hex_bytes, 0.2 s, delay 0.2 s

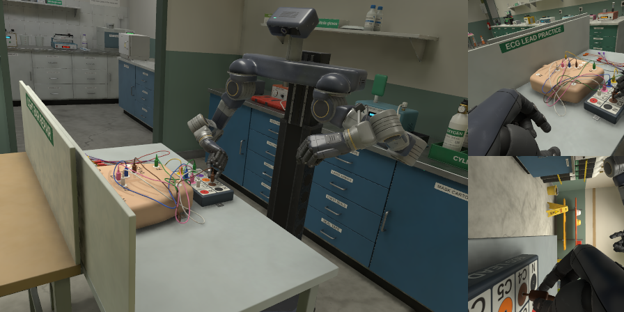R -26 515 1254, -14 71 -69, 95 -10 -30, 1, tips 15 35 125, 16 57 126, 7 45 63, -10 43 55, -22 42 51. L 240 331 971, -26 85 46, 97 21 16, 11, tips 15 -28 125, 15 -65 126, 7 -43 74, -10 -41 66, -21 -39 60. Base. Camera 590, 3 33 94, 100 -10 0

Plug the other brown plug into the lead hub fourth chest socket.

800800800800800800FFF8098377E98127D67E7800800800800800800800800800800800800800800800E21800800800800800800800800800800800800800800800800800800
